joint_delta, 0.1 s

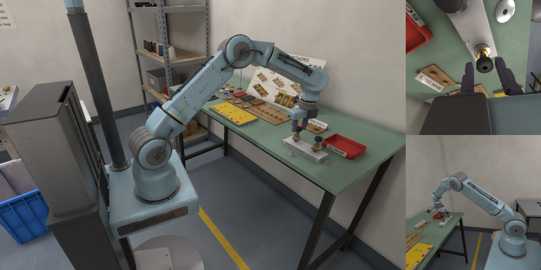R joints -10 47 -21 74 -4 74 59, 676 -13 936, -1 0 -100, -100 3 0, 36. Torso joints 483. Base. Camera 24 -607 1386, 29 81 -52, 93 -36 -3

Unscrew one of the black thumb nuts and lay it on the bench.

R463511416508564513745500 B500500500
